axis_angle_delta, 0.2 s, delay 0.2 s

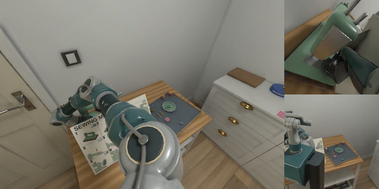R 473 -454 55, -3 -1 -100, -79 -61 3, 2, tips 18 34 106, 18 57 108, 7 45 63, -10 42 56, -22 41 51. Base. Head -80 43. Camera 68 -87 751, 12 -72 -68, -99 -17 0

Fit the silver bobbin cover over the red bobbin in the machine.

position: -0.2 0.0 -0.1; rotation: -0.87 0.30 0.40 0.6; gripper: 0.0; thumb: 0.0 0.7 -0.3; index: 0.1 -0.7 -0.4; middle: 0.0 0.0 0.0; ring: 0.0 0.0 0.0; little: 0.1 -0.1 0.1
